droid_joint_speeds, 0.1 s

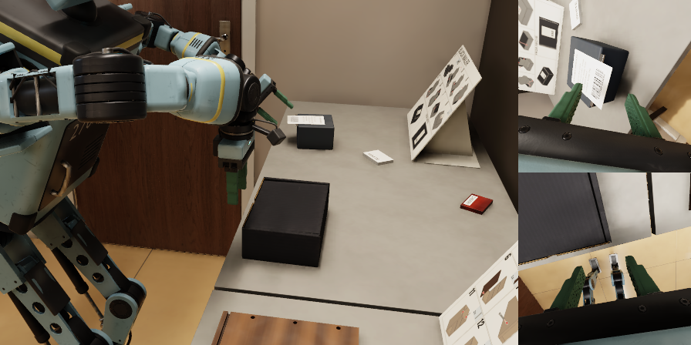R joints 134 28 -111 106 -77 75 73, 469 -105 151, 0 0 -100, 0 -100 0, 60. L joints 127 105 -122 120 -142 35 -38, 446 545 95, 75 13 -65, -64 -11 -76, 63. Torso joints 418. Base. Camera 719 -1086 669, -19 89 -43, 98 21 1

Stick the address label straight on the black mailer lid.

[0.01, 0.01, 0.00, 0.02, 0.00, 0.00, 0.01, 0.46, -0.02, -0.28, 0.02, -0.27, 0.08, -0.07, 0.06, 0.43, 0.000, 0.000, 0.000, 0.00]
